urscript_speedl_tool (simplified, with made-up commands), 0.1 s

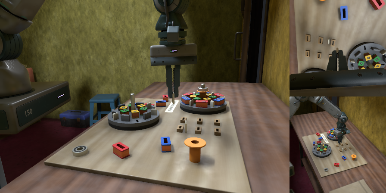R 68 126 523, 0 100 0, -100 0 3, 4. Camera 1042, -1 25 97, 100 5 0

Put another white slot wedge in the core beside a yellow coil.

speedl(in_tool([-0.058, 0.194, 0.039, 0.01, 0.01, -0.43]), a=5)
rq_move(255)
